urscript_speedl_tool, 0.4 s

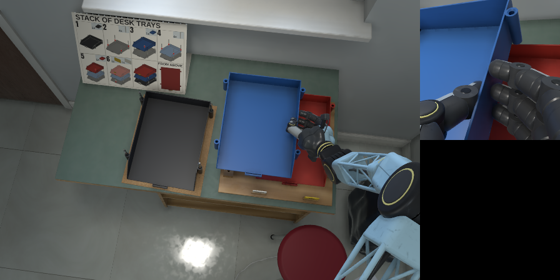R 303 1330 538, -28 61 74, 94 32 9, 0, tips 0 -13 176, 30 7 176, 0 10 177, -30 13 178. Camera 1522, 0 94 34, 100 0 0

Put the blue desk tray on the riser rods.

speedl(in_tool([-0.032, -0.201, 0.046, -0.02, 0.00, 0.01]), a=5)
rq_move(255)
set_thumb([0.000, 0.000, 0.000])
set_index([0.000, 0.002, 0.003])
set_middle([0.000, 0.000, 0.000])
set_ring([0.000, -0.003, -0.002])
